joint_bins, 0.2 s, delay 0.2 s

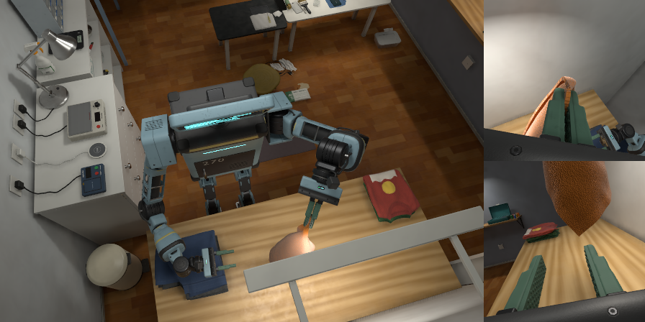R joints 34 23 -26 85 116 -64 -80, 473 -62 1013, 8 100 0, 100 -8 1, 46. L joints 122 39 -57 88 87 -80 21, 511 166 1515, 73 -49 -48, -56 -83 -1, 3. Torso joints 515. Base. Camera 704 -69 2414, -43 10 -90, 23 97 -1

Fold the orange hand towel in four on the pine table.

126 128 128 130 128 130 129 107 133 125 121 132 113 122 147 1 128 128 128 128
